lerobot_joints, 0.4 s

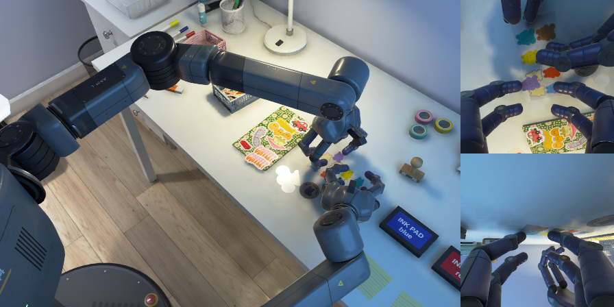R joints 72 -5 -72 36 -71 41 35, 793 324 33, 28 82 -50, -95 32 1, 38, tips 22 -29 176, 22 29 176, -22 28 176, -22 -28 176. L joints 99 49 -99 72 97 -92 55, 738 411 27, -4 1 -100, -84 -54 3, 49, tips 22 35 157, 22 -34 157, -22 -34 157, -22 34 157. Torso joints 384. Camera 598 -279 934, -11 60 -79, 99 7 -8
{"right_j1.pos": 72.1, "right_j2.pos": -4.9, "right_j3.pos": -72.0, "right_j4.pos": 36.2, "right_j5.pos": -70.7, "right_j6.pos": 40.7, "right_j7.pos": 35.2, "right_grip.pos": 25, "right_thumb_x.pos": 22.2, "right_thumb_y.pos": -28.9, "right_thumb_z.pos": 176.1, "right_index_x.pos": 22.1, "right_index_y.pos": 28.7, "right_index_z.pos": 176.1, "right_middle_x.pos": -22.1, "right_middle_y.pos": 28.3, "right_middle_z.pos": 175.8, "right_ring_x.pos": -22.1, "right_ring_y.pos": -28.5, "right_ring_z.pos": 175.7, "left_j1.pos": 99.2, "left_j2.pos": 49.4, "left_j3.pos": -99.1, "left_j4.pos": 72.5, "left_j5.pos": 96.8, "left_j6.pos": -92.0, "left_j7.pos": 55.3, "left_grip.pos": 33, "left_thumb_x.pos": 22.1, "left_thumb_y.pos": 34.5, "left_thumb_z.pos": 157.0, "left_index_x.pos": 22.1, "left_index_y.pos": -33.9, "left_index_z.pos": 157.0, "left_middle_x.pos": -22.1, "left_middle_y.pos": -34.1, "left_middle_z.pos": 157.2, "left_ring_x.pos": -22.1, "left_ring_y.pos": 34.1, "left_ring_z.pos": 156.9, "t1.pos": 383.8}

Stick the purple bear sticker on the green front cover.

{"right_j1.pos": 72.8, "right_j2.pos": -4.7, "right_j3.pos": -72.6, "right_j4.pos": 36.6, "right_j5.pos": -71.4, "right_j6.pos": 41.0, "right_j7.pos": 36.4, "right_grip.pos": 31, "right_thumb_x.pos": 23.1, "right_thumb_y.pos": -29.9, "right_thumb_z.pos": 176.1, "right_index_x.pos": 22.1, "right_index_y.pos": 35.4, "right_index_z.pos": 178.5, "right_middle_x.pos": -22.1, "right_middle_y.pos": 28.8, "right_middle_z.pos": 176.1, "right_ring_x.pos": -22.1, "right_ring_y.pos": -28.5, "right_ring_z.pos": 176.1, "left_j1.pos": 101.2, "left_j2.pos": 54.5, "left_j3.pos": -98.3, "left_j4.pos": 77.2, "left_j5.pos": 95.8, "left_j6.pos": -94.1, "left_j7.pos": 55.1, "left_grip.pos": 43, "left_thumb_x.pos": 22.1, "left_thumb_y.pos": 42.5, "left_thumb_z.pos": 171.2, "left_index_x.pos": 22.1, "left_index_y.pos": -43.3, "left_index_z.pos": 172.2, "left_middle_x.pos": -22.1, "left_middle_y.pos": -42.9, "left_middle_z.pos": 171.5, "left_ring_x.pos": -22.1, "left_ring_y.pos": 43.0, "left_ring_z.pos": 171.3, "t1.pos": 383.3}
